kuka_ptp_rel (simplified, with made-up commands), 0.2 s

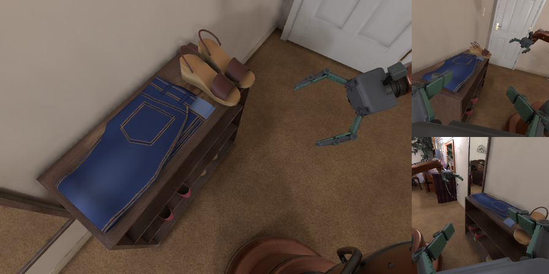R joints -36 39 39 135 122 -59 93, 368 -357 802, 61 74 -27, 78 -51 36, 138. L joints 7 43 7 119 109 -67 116, 523 203 773, 24 -93 -27, -97 -22 -11, 138. Torso joints 244. Camera 402 16 1232, 27 -37 -89, -81 -59 0

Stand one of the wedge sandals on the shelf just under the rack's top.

R: PTP_REL {A1 -0.41, A2 -0.39, A3 0.88, A4 0.38, A5 1.01, A6 -0.07, A7 -0.93}
L: PTP_REL {A1 -0.31, A2 1.29, A3 0.15, A4 1.05, A5 0.95, A6 1.30, A7 -0.32}
SET_torso({t1 -17.8})
